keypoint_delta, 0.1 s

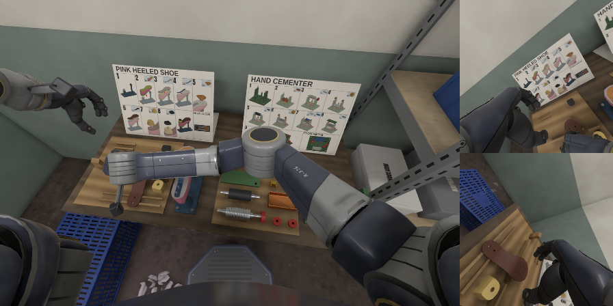R -323 547 285, 7 90 43, -99 0 16, 67, tips 15 6 124, 24 88 125, 6 88 125, -10 40 66, -21 39 60. L -356 366 340, 0 100 0, 0 0 -100, 47, tips 15 -15 124, 24 -78 125, 6 -78 125, -10 -40 66, -21 -39 60. Base. Head 0 57. Camera 697, 0 84 54, 100 0 0

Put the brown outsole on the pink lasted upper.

R496540500500498509490495503t500500500i500500500m500500500r500500500l500500500 L500499500499500505499500496i500500500m500501500r500500499l501500500 B500500500
